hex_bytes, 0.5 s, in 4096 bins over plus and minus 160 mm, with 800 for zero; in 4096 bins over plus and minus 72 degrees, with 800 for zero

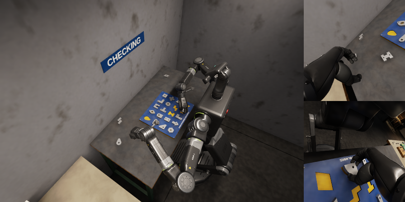R 251 1154 873, 0 100 1, 21 1 -98, 31, tips 15 22 124, 25 69 126, 6 68 125, -10 43 56, -22 42 51. L -114 984 522, 0 100 0, 73 0 -68, 44, tips 15 -17 124, 24 -76 125, 7 -76 125, -10 -40 66, -21 -39 59. Base. Camera 2050, -2 76 65, 100 3 0

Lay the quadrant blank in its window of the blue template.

80080682F7F77FF7FAD518008008008008008008008008008008008008008008008018007FF8008008008C3800800800800800800800800800800800800800800800800800800
